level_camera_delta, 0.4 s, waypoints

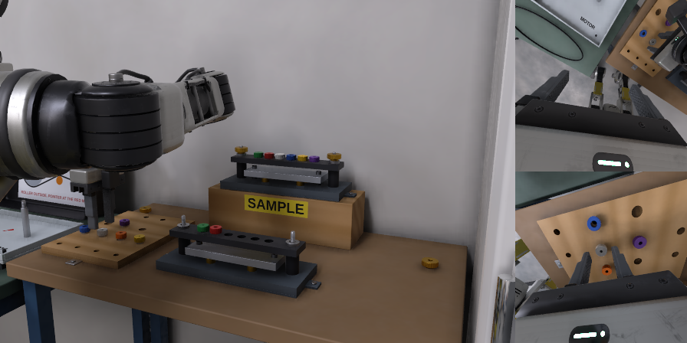R -337 311 961, 0 100 0, 42 0 91, 38. L -519 103 888, 0 100 0, 100 0 -9, 110. Base. Camera 347, 0 21 98, 100 0 0

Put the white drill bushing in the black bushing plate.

R501518501 L500500500 B500500500
